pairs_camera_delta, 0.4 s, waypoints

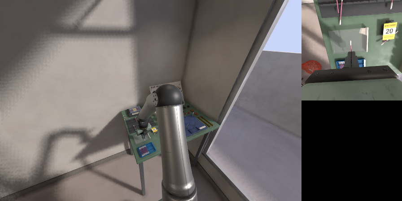R -56 291 798, -2 83 56, 90 -23 37, 1. Base. Camera 719, 0 -85 -53

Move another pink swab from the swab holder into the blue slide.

position x=+29 y=+35 z=-48 rotation rx=-2.3 ry=+0.4 rz=-0.8 grip=-1 | base forward=+0 left=+0 turn_left=+0.0
